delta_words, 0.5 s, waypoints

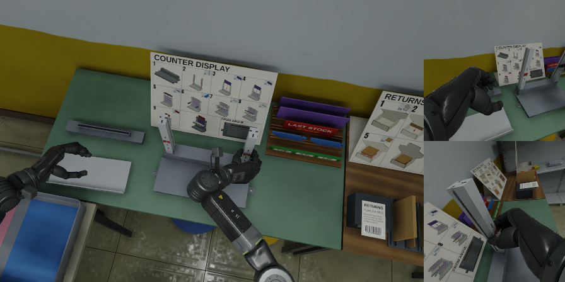R 125 989 355, 16 62 77, 98 3 -22, 18, tips 14 34 126, 23 67 128, 5 68 127, -12 73 122, -27 76 109. L -354 928 296, 65 75 11, -12 24 -96, 37, tips 15 -21 125, 21 -73 125, 4 -73 125, -12 -73 122, -28 -76 109. Base. Camera 1163, 2 93 37, 100 -2 0

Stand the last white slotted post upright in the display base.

R down 15 near 1 tipaway 0 close 15t502516493i499486496m500488495r500500500l500500500 L right 0 open 1t500500500i500500499m500500500r500500500l500500500 B500500500
